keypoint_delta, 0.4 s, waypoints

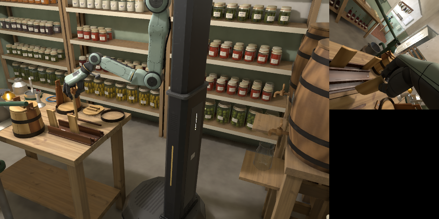R -514 633 1401, -19 97 17, -89 -9 -46, 5, tips 20 43 148, 31 67 150, 8 69 149, -13 51 68. Base. Camera 837, 1 45 89, 100 -3 0

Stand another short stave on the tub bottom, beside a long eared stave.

R449502541516500502521500524t502517494i498492497m500494497r500499500 B500500500
